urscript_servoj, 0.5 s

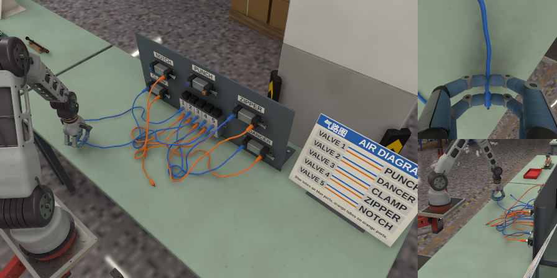R joints -43 32 123 9 24 -167, 611 326 26, -2 6 -100, -93 -38 0, 0, tips 19 -8 129, 18 9 129, -18 11 129, -18 -11 129. Torso joints 402. Base. Camera 278 -740 1089, 50 45 -74, 65 -76 -2
servoj([-0.7532, 0.5597, 2.1427, 0.1485, 0.4192, -2.9087])
rq_move(254)
set_thumb([0.019, -0.008, 0.129])
set_index([0.018, 0.009, 0.129])
set_middle([-0.018, 0.011, 0.129])
set_ring([-0.018, -0.011, 0.129])
set_torso([0.402])
set_base([0.000, 0.000, 0.0000])

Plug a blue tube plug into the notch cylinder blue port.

servoj([-0.7520, 0.5371, 2.1361, 0.1381, 0.4541, -2.8942])
rq_move(255)
set_thumb([0.019, 0.005, 0.121])
set_index([0.018, -0.012, 0.114])
set_middle([-0.018, -0.013, 0.114])
set_ring([-0.018, 0.013, 0.114])
set_base([0.000, 0.000, 0.0002])
